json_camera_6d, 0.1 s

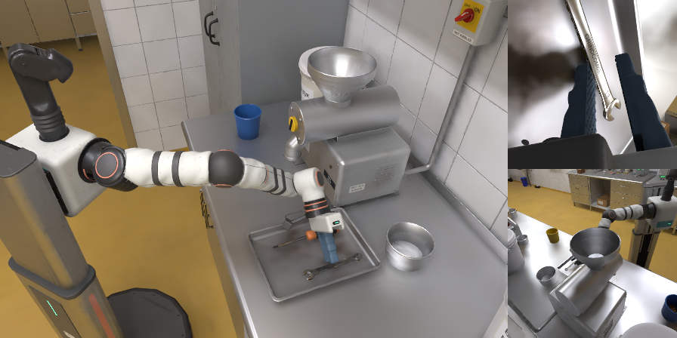R 201 235 1075, 25 97 -6, 22 -12 -97, 22. Camera 1787, -1 -75 -66
{"arm": {"position": [0.201, 0.235, 1.075], "rotation": [0.943, -0.228, 0.242, 0.220, -0.115, -0.969], "gripper": 0.022}}

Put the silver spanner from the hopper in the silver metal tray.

{"arm": {"position": [0.200, 0.230, 1.075], "rotation": [0.943, -0.228, 0.242, 0.220, -0.115, -0.969], "gripper": 0.022}}
